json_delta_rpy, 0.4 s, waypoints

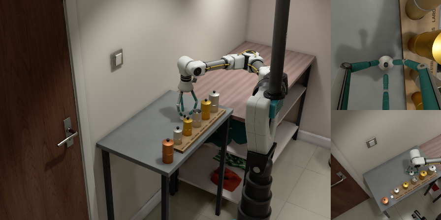R 525 -246 46, 0 0 -100, -76 65 0, 43, tips 0 -28 199, 24 14 200, -24 14 199. Base. Camera -365 1523 1223, 43 -75 -51, -87 -50 0

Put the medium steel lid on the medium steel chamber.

{"arm": {"position": {"x": 0.3, "y": 0.7, "z": -21.0}, "grip": 0.10, "thumb": {"thumb_x": 0.0, "thumb_y": 15.2, "thumb_z": 0.0}, "index": {"index_x": -13.7, "index_y": -7.6, "index_z": 0.0}, "middle": {"middle_x": 12.2, "middle_y": -6.7, "middle_z": 0.0}}}
